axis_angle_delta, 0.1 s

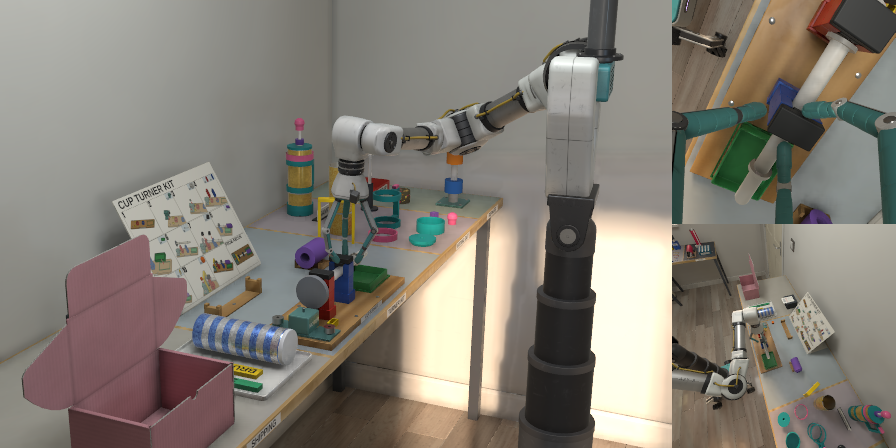R 510 -65 126, 4 -1 -100, 99 -9 4, 40, tips 0 -26 200, 22 14 199, -23 13 199. Base. Camera -157 1979 869, 31 -90 -30, -95 -32 0

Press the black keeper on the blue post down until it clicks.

position: 0.4 0.0 1.3; gripper: 4.0; thumb: 0.0 0.0 0.0; index: 0.0 0.0 0.0; middle: 0.0 0.0 0.0
base: 0.0 0.0 0.0
